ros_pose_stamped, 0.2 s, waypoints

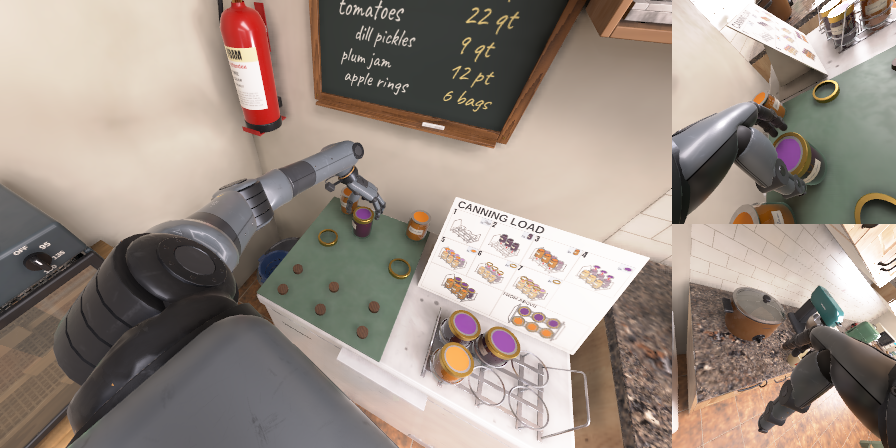R 429 -499 443, 2 -1 -100, 82 -57 2, 96, tips 17 -13 122, 29 106 123, 6 107 125, -18 107 121. L 632 372 116, 0 1 -100, -49 87 1, 80, tips 17 1 123, 28 -95 125, 6 -95 124, -13 -42 59. Base. Camera 110 51 741, 51 43 -75, 65 -76 0
right_pose: {position: {x: 0.4294, y: -0.4992, z: 0.4431}, orientation: {x: 0.887, y: 0.461, z: 0.005, w: 0.010}}
right_gripper: {position: 0.0960}
right_thumb: {thumb_x: 0.0168, thumb_y: -0.0127, thumb_z: 0.1219}
right_index: {index_x: 0.0291, index_y: 0.1060, index_z: 0.1235}
right_middle: {middle_x: 0.0056, middle_y: 0.1070, middle_z: 0.1246}
right_ring: {ring_x: -0.0180, ring_y: 0.1068, ring_z: 0.1211}
left_pose: {position: {x: 0.6324, y: 0.3718, z: 0.1161}, orientation: {x: 0.252, y: -0.968, z: -0.006, w: 0.001}}
left_gripper: {position: 0.0799}
left_thumb: {thumb_x: 0.0173, thumb_y: 0.0014, thumb_z: 0.1234}
left_index: {index_x: 0.0280, index_y: -0.0947, index_z: 0.1247}
left_middle: {middle_x: 0.0056, middle_y: -0.0954, middle_z: 0.1241}
left_ring: {ring_x: -0.0134, ring_y: -0.0415, ring_z: 0.0594}
base: {forward: 0.0000, left: 0.0000, turn_left: 0.000}

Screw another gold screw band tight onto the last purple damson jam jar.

right_pose: {position: {x: 0.4292, y: -0.4996, z: 0.4427}, orientation: {x: 0.887, y: 0.461, z: 0.005, w: 0.010}}
left_pose: {position: {x: 0.6361, y: 0.3710, z: 0.1232}, orientation: {x: 0.298, y: -0.955, z: -0.006, w: 0.001}}
left_gripper: {position: 0.0685}
left_thumb: {thumb_x: 0.0172, thumb_y: -0.0069, thumb_z: 0.1234}
left_index: {index_x: 0.0274, index_y: -0.0874, index_z: 0.1247}
left_middle: {middle_x: 0.0056, middle_y: -0.0877, middle_z: 0.1241}
left_ring: {ring_x: -0.0134, ring_y: -0.0399, ring_z: 0.0669}
base: {forward: 0.0001, left: 0.0000, turn_left: 0.000}
